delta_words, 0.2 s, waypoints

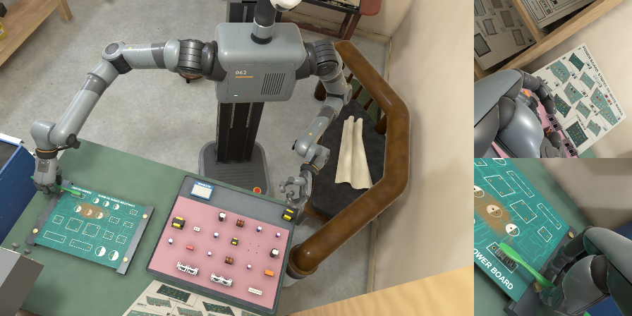R -561 1106 478, -9 100 -1, -12 -2 -99, 7, tips 17 35 123, 25 59 125, 6 57 124, -13 54 121. L 239 987 413, -93 -1 -36, -35 -21 91, 12, tips 17 -27 107, 26 -66 109, 6 -44 75, -13 -40 67. Base. Camera 1164, 7 87 49, 100 -8 0

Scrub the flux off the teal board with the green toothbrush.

R left 1 down 5 away 7 tipaway 1 tipleft 3 close 7t503529487i499482493m500492496r500495498 L left 1 down 1 near 1 tipaway 0 open 1t500500500i500500500m500500499r500500499 B500500500
